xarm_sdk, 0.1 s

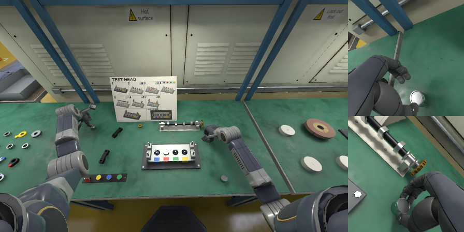R 520 -217 29, 0 0 -100, 98 17 0, 22, tips 15 29 124, 23 67 125, 5 65 125, -10 40 60, -21 41 54. L 634 536 58, 0 0 -100, -86 -50 0, 46, tips 15 -16 124, 23 -77 125, 7 -77 125, -10 -40 66, -22 -39 59. Base. Camera 112 -1 710, 66 -1 -75, -2 -100 0
right.set_servo_cartesian([520.1, -216.8, 29.0, 180.0, 0.1, 100.0])
right.set_gripper_position(195)
right.move_thumb(15.2, 29.3, 123.6)
right.move_index(23.5, 67.4, 125.0)
right.move_middle(5.2, 65.2, 124.6)
right.move_ring(-9.6, 40.0, 60.1)
right.move_little(-20.9, 40.7, 54.3)
left.set_servo_cartesian([634.0, 535.6, 57.6, -180.0, 0.0, -59.8])
left.set_gripper_position(406)
left.move_thumb(14.7, -16.3, 124.0)
left.move_index(23.3, -77.0, 125.1)
left.move_middle(6.7, -77.3, 124.8)
left.move_ring(-9.9, -40.2, 65.8)
left.move_little(-21.7, -39.5, 59.3)
base.move(0.0, 0.0, 0.0)

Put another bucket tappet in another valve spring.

right.set_servo_cartesian([520.2, -216.2, 31.9, 180.0, 0.0, 100.0])
right.set_gripper_position(63)
right.move_thumb(18.1, 55.1, 113.6)
right.move_index(21.4, 51.6, 120.1)
right.move_middle(5.2, 52.0, 119.4)
right.move_ring(-9.7, 40.5, 58.0)
right.move_little(-20.9, 40.6, 52.7)
left.set_servo_cartesian([634.0, 535.5, 57.6, -180.0, 0.0, -59.8])
left.set_gripper_position(407)
left.move_thumb(14.8, -16.9, 123.9)
left.move_middle(6.7, -76.5, 124.8)
left.move_ring(-9.9, -40.3, 65.6)
left.move_little(-21.2, -39.2, 59.4)
base.move(0.0, -0.1, 0.0)
